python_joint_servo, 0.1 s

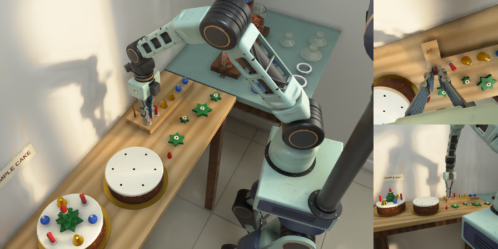R joints -9 35 -24 102 19 47 -11, 523 -77 70, 0 1 -100, -23 -97 -1, 12. Torso joints 390. Camera 130 708 1018, 20 -63 -75, -95 -31 1
arm.servo_j([-0.162, 0.608, -0.420, 1.773, 0.330, 0.827, -0.188])
arm.gripper.move(0.012)
torso.move(0.390)

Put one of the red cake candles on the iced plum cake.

arm.servo_j([-0.171, 0.574, -0.432, 1.762, 0.310, 0.870, -0.173])
arm.gripper.move(0.010)
